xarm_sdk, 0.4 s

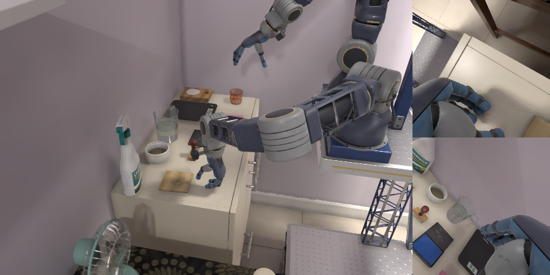R 551 -84 1139, 0 0 -100, 100 0 0, 81, tips 13 -10 103, 18 89 104, 3 90 105, -11 90 102. L 647 215 837, 60 -8 -79, 79 -11 61, 29, tips 13 -20 104, 18 -58 105, 5 -64 106, -10 -59 102. Camera 445 1056 1580, 19 -81 -55, -98 -22 0
right.set_servo_cartesian([550.6, -83.5, 1138.6, -179.9, 0.0, 90.0])
right.set_gripper_position(850)
right.move_thumb(12.5, -10.3, 103.3)
right.move_index(17.8, 89.0, 104.3)
right.move_middle(3.3, 89.6, 105.3)
right.move_ring(-10.6, 89.9, 102.2)
left.set_servo_cartesian([647.4, 215.1, 836.8, 142.5, -0.1, 82.2])
left.set_gripper_position(301)
left.move_thumb(13.1, -19.9, 104.3)
left.move_index(17.7, -58.4, 105.3)
left.move_middle(4.8, -63.6, 106.3)
left.move_ring(-10.5, -59.2, 102.4)

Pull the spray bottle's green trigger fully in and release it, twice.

right.set_servo_cartesian([550.6, -83.3, 1138.7, -179.9, 0.0, 90.0])
left.set_servo_cartesian([634.9, 216.9, 873.9, 138.4, 0.4, 82.2])
left.set_gripper_position(278)
left.move_thumb(12.7, -19.2, 104.8)
left.move_index(17.7, -59.0, 105.2)
left.move_middle(3.1, -58.9, 104.8)
left.move_ring(-10.5, -59.1, 102.4)
